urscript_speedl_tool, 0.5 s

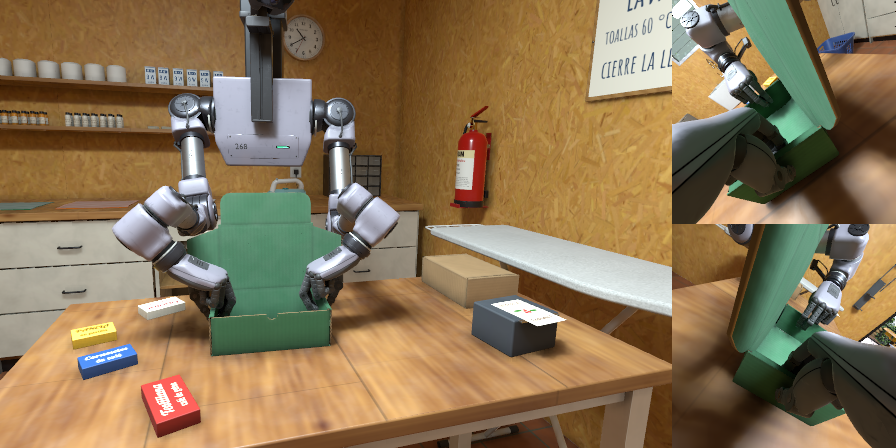R -244 330 793, 8 99 9, 98 -9 19, 3, tips 13 40 123, 21 58 125, 5 58 125, -12 43 56, -28 40 51. L -26 326 837, -7 100 -2, 98 7 21, 9, tips 15 -36 123, 22 -60 124, 5 -60 123, -12 -43 56, -28 -40 51. Base. Camera 380, 0 17 98, 100 -2 0

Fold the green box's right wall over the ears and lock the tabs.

speedl(in_tool([0.000, 0.000, 0.000, 0.00, 0.00, 0.00]), a=5) # right
rq_move(255) # right
set_thumb([0.000, 0.000, 0.000]) # right
set_index([0.000, 0.000, 0.000]) # right
set_middle([0.000, 0.000, 0.000]) # right
set_ring([0.000, 0.000, 0.000]) # right
set_little([0.000, 0.000, 0.000]) # right
speedl(in_tool([0.000, 0.003, -0.006, 0.62, 0.00, -0.01]), a=5) # left
rq_move(255) # left
set_thumb([-0.002, 0.001, 0.001]) # left
set_index([0.000, 0.000, 0.000]) # left
set_middle([0.000, 0.003, -0.003]) # left
set_ring([0.000, 0.000, 0.000]) # left
set_little([0.000, 0.000, 0.000]) # left
set_base([0.000, 0.000, 0.000])
